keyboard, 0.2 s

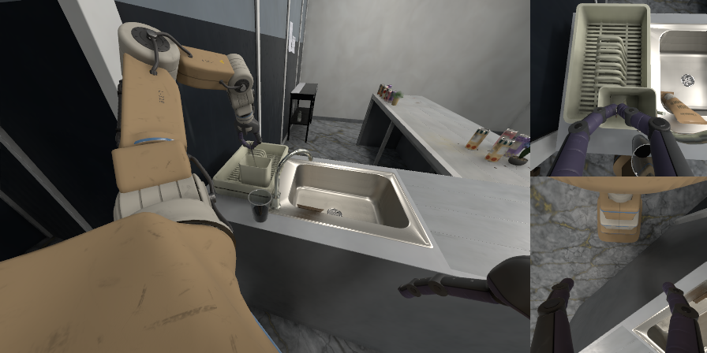R 235 272 42, 0 100 0, -48 0 88, 126, tips 0 -74 146, 0 74 147. L -58 328 668, 8 91 40, 98 1 -20, 0, tips 0 4 145, 0 -7 146. Camera 583, 0 59 81, 100 0 0

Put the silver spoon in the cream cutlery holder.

L> f36 w1
